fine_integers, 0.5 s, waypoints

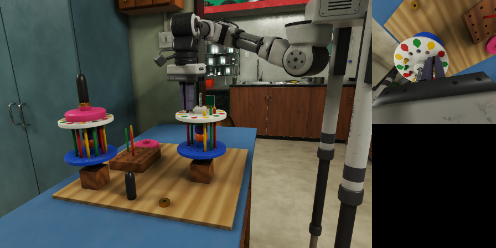R 574 192 1045, 0 1 -100, 92 -39 0, 7. Base. Camera 351 862 1172, 31 -92 -25, -95 -31 -4
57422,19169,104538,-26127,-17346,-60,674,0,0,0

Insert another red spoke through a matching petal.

57410,19179,103913,-26135,-17346,-76,2174,0,-2,0
